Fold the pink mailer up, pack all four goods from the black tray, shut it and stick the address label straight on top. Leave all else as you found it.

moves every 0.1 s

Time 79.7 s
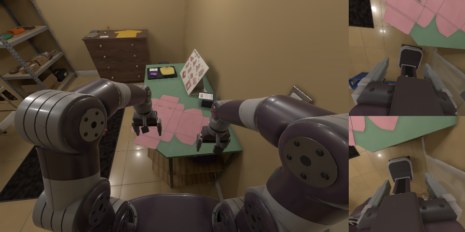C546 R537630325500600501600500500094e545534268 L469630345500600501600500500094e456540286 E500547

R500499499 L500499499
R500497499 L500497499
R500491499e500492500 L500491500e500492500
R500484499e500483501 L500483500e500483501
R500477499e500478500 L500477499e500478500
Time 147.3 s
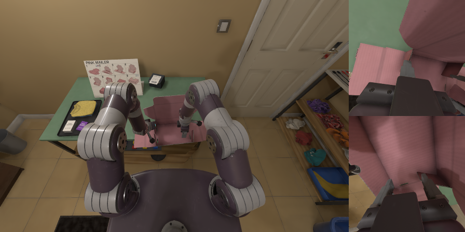C555 R514702361500600507500493600077e524581327 L463696370513581558596476512000e455581324 E500554

L501502500
hold
L500502500
L500504500
L501507500
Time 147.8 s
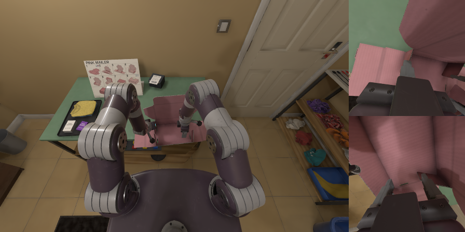C555 R514702361500600507500493600077e524581327 L463697370513581558596476512000e455582325 E500554

L501508500
L501509499
L501509500
R503515495
R503516495 L501508500
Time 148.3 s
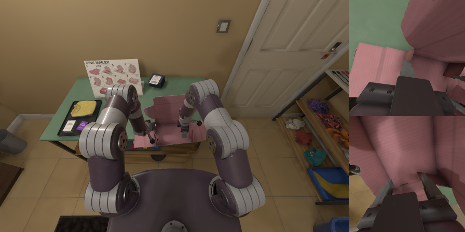C555 R514702362500600507500493600077e524582328 L463699370513580558596476511000e455584326 E500554

hold
L501508500
hold
hold
R503501495494500500500 L501508500
R503488496495500500500 L501509500
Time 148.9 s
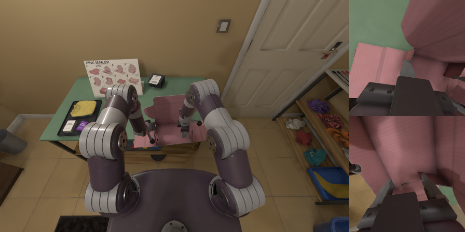C555 R514702361500600506500494600078e524581327 L463699370513580558596476511000e454584326 E500554

R505479497496499500500
R509478497497497500500
R517487496497496500500
R524496496496495500500
R528500495495494500500
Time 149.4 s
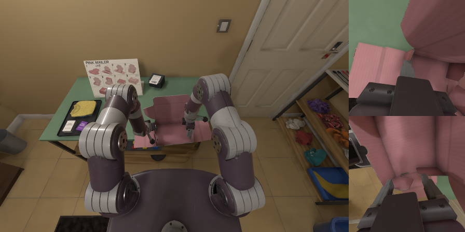C555 R523694359500600500493500600078e529574324 L463699369513580558596476511000e454584325 E500554

R526501495495494500500 L501509500
R516501496497496500500
R506501498
hold
hold
hold
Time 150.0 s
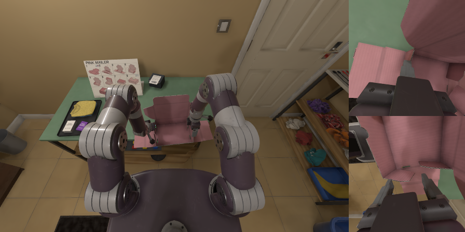C555 R528694358500600496488504599078e534574325 L463699369513580558596476511000e454584325 E500554

hold
R500502501
R501503501
hold
hold
hold
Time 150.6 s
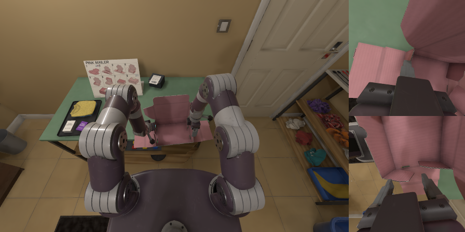C555 R529694358500600496488504599078e534574326 L463699369513580558596476511000e454584325 E500554

R499502502503500500500
R498502505504501500500
R498503506503501500500
R499505507
R498505508
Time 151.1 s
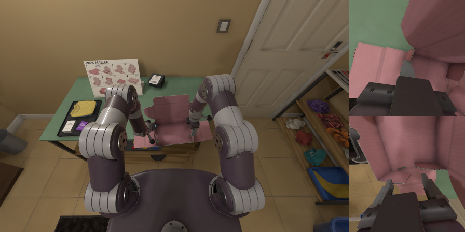C555 R528695362500600501489499599078e534575326 L463699369513580558596476511000e454584325 E500554

R497505509
R497506510
R497507509
R496507509
R496507508
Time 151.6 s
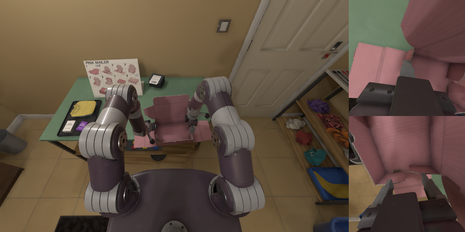C555 R526698367500600500489500599078e533579328 L463699369513580558596476511000e454584325 E500554

R497506505
hold
hold
hold
hold
R500504498
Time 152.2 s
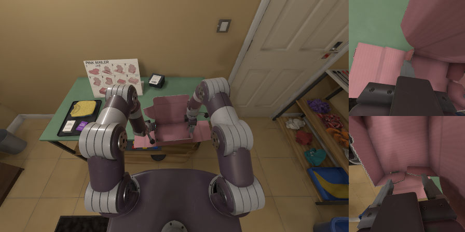C555 R525698368500600500489500599077e532581329 L463699369513580558596476511000e454584325 E500554

R500505498
R501505498
R499506497
R496506497
R493506496
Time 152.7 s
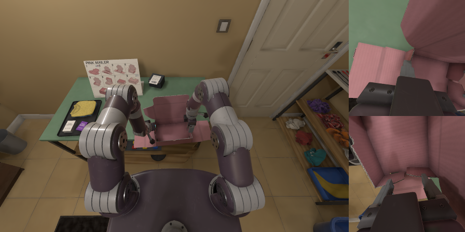C555 R524699368500600501489499599077e531581329 L463699370513580558596476511000e454584325 E500554

R492506496
R491506496
R490506496
R491506496
R492506495
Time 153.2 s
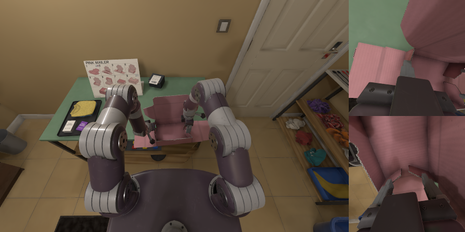C555 R520699368500600502489498599079e529582329 L463699370513580558596476511000e454584325 E500554

R492506495
R491506496
R492506497
hold
R498506497
hold
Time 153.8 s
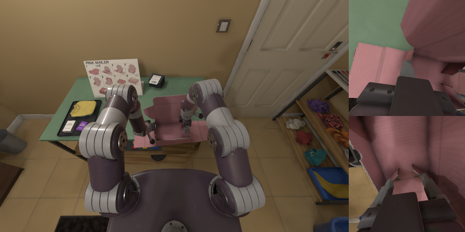C555 R517699368501600501489499599078e526582328 L463699370513580558596476511000e454584325 E500554

hold
R499507497
R499510497
R499512497
R499514497
R499515497
R499516497 L501510500
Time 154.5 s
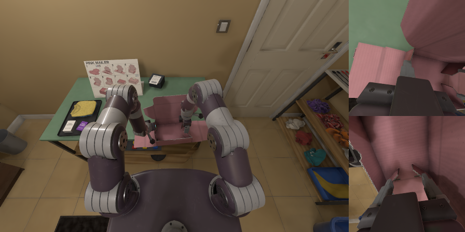C555 R517699369501600502489498599078e526583329 L463699370513580559596476511000e454584326 E500554

hold
hold
hold
hold
L494497489498501497500
L487486477498501494500
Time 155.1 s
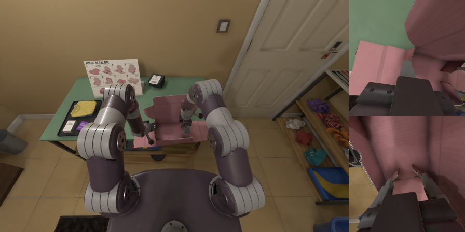C555 R517699368501600502489499599078e526583329 L461697367516580557596473511000e452583325 E500554

L482484467498501490500
R499515497 L482490459498502487500
L487505457498502487500
L494518460498501488500
L501529463498501490500
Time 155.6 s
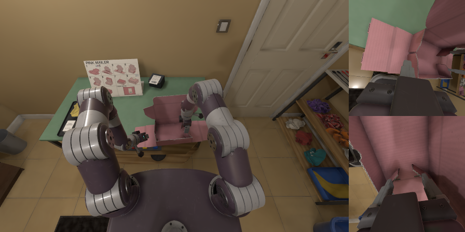C555 R517699368501600502489498599078e527582329 L454698347533577555589455510000e433583321 E500554

L505536465498501492500
L507539466499501493500
L507537468499501494500
L504523480499500496500
L501509492
